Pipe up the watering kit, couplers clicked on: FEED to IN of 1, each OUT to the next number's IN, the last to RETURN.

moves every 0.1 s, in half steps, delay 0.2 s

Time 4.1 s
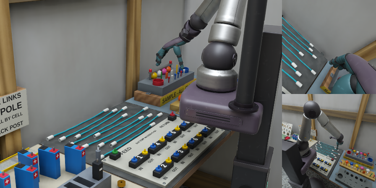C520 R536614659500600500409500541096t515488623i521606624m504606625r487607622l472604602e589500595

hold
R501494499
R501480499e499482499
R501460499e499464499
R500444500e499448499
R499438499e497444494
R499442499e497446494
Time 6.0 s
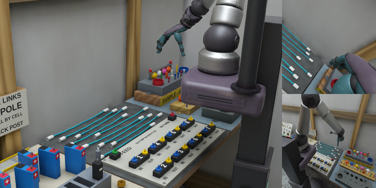C520 R537599659500600500409500541096t515488623i521606624m504606625r487607622l472604602e590485594

B442500474
B437500471
B438500471
B442500472
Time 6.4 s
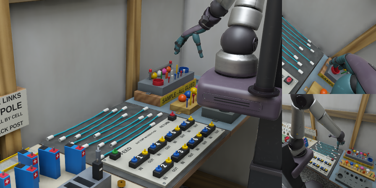C520 R560599654500600500411500546096t515488623i521606624m504606625r487607622l472604602e609485586

B450500476
B460500481
B474500488
B489500495
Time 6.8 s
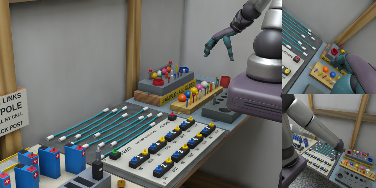C520 R590598645500600500415500553096t515488623i521606624m504606625r487607622l472604602e634485574

hold
hold
hold
hold
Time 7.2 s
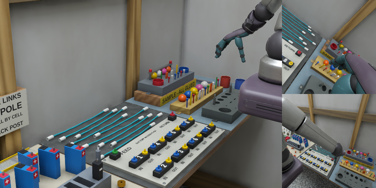C520 R598599642500600500416500555096t515488623i521606624m504606625r487607622l472604602e640485570

hold
hold
hold
hold
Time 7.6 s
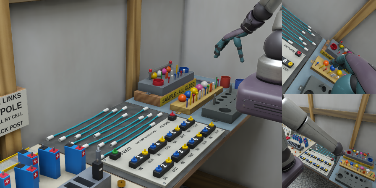C520 R598599642500600500417500555096t515488623i521606624m504606625r487607622l472604602e640485570

Rm500499500
Ri498500500m500485500r500492501l500499501
Ri496500500m500453485r500462496l502480507
Ri495500500m501445465r502438471l505448498
Rm502460454r502448450l507438471
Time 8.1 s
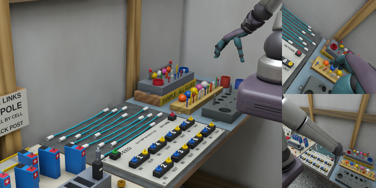C520 R598599642500600500417500555096t515488623i521606624m504602625r487605622l472604602e640485570

Ri498500500m502484465r503476452l505460452
Rr501496474
Rl500501483
Rr500500498l501500498
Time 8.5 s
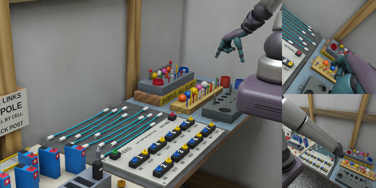C520 R598599642500600500417500555072t515488623i516604624m506545580r490540575l479538577e640485570

R493496500502500497500t500511501i500489501r500500499l500501498
R477490500509500492500
R455494504512500487500t500514501i500486501
R431512506515500484500t500512500i500487500
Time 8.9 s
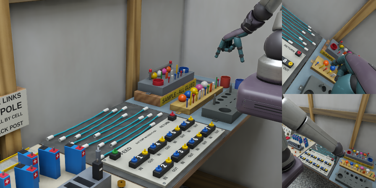C520 R598598642500600500417500555067t515491624i515602625m506544574r490540567l479538561e640485570

R420534510515500484500t500513500i500487500
R416550512516500485500t500512500i500488500
R422560511516498485500t500511500i500488500
R424566508516498485500t500510500i500488500
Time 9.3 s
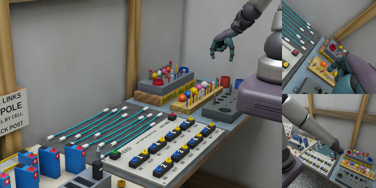C520 R588600644509599508417503555041t515508624i515583625m506544574r490540566l478539560e633484572

R427568508518498483500t500509500i500490500
R428570509518500483500t500509500i500495500
R431570508518500483500t500504499i500494499
R432572507518498486500t502524493i504474491m500500498r500500498l501500498
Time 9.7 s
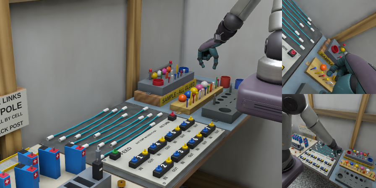C520 R575611646518597517417506555021t515521625i515569625m506544574r490540566l478539560e623488584

R432572507518498486500t500506499i500494499m500500499r500500499l501500500e413554560
R432572507518498486500t502524491i503480491m500500498r500500498l501500498e412560557
R434572508519498484500t499490503i497515504m500500501r500500501l500500501e406564549
R432572507519498484500i497514504e405570544
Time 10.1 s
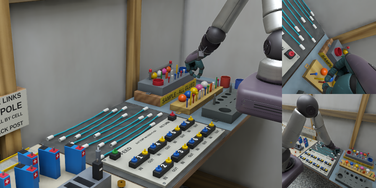C520 R563623648526593527417508555000t516537621i518551621m506544573r490540565l479539559e607495594

R432574507518498486500i497513504e405574536
R434572505518498486500e406578529
R432572507520498487500
R431570508520498487500
